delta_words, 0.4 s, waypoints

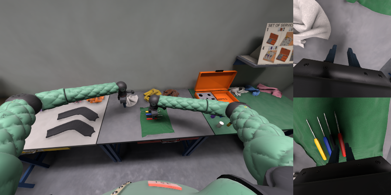R 60 735 505, 0 100 -1, 12 -1 -99, 19. L -199 683 601, 0 100 -1, 8 -1 -100, 35. Base. Head -5 44. Camera 1581, 0 70 71, 100 0 0

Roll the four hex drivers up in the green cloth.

R right 31 up 20 away 17 ccw 20 open 3 L right 14 down 1 away 1 B500500500
